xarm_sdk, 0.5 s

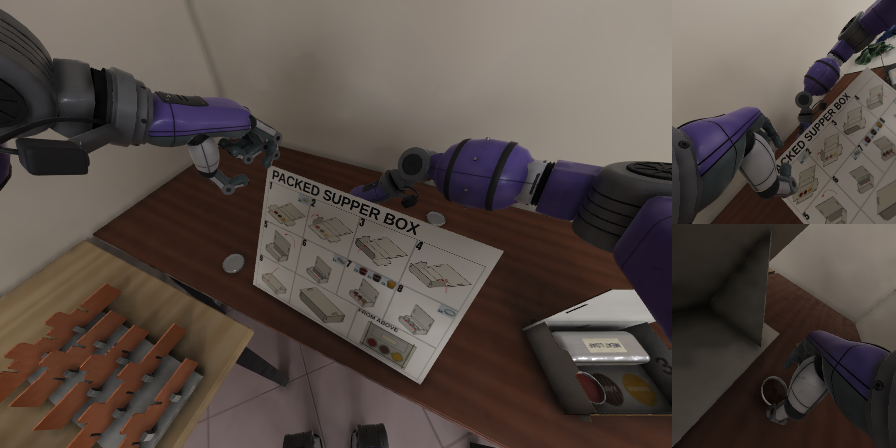R 539 -102 863, -10 5 -99, 42 91 0, 42, tips 15 8 124, 15 86 126, 6 44 74, -10 40 66. L 430 84 1123, 16 -22 -96, -56 78 -27, 15, tips 17 -26 106, 17 -68 108, 6 -44 74, -10 -40 66. Base. Head -5 50. Camera 156 -7 1329, 64 -6 -77, -9 -100 0
right.set_servo_cartesian([539.0, -102.1, 862.7, 179.9, -6.1, 155.0])
right.set_gripper_position(374)
right.move_thumb(14.9, 7.9, 124.2)
right.move_index(14.8, 86.5, 125.5)
right.move_middle(6.1, 43.8, 73.9)
right.move_ring(-9.9, 39.8, 66.2)
left.set_servo_cartesian([430.4, 83.9, 1122.6, -164.2, 0.2, -144.3])
left.set_gripper_position(130)
left.move_thumb(17.4, -26.2, 106.4)
left.move_index(17.0, -68.1, 108.0)
left.move_middle(6.3, -43.7, 74.0)
left.move_ring(-9.8, -40.3, 66.0)
base.move(0.0, 0.0, 0.0)
head.move(-5.0, 50.0)

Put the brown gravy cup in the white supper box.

right.set_servo_cartesian([539.0, -102.3, 834.5, 179.9, -6.0, 155.0])
right.set_gripper_position(389)
right.move_thumb(15.1, 6.6, 124.2)
right.move_index(14.9, 87.4, 125.5)
right.move_middle(6.1, 43.8, 74.0)
right.move_ring(-9.9, 39.9, 66.3)
left.set_gripper_position(132)
left.move_index(16.8, -68.2, 107.9)
left.move_middle(6.3, -43.6, 73.7)
left.move_ring(-9.8, -40.6, 65.5)
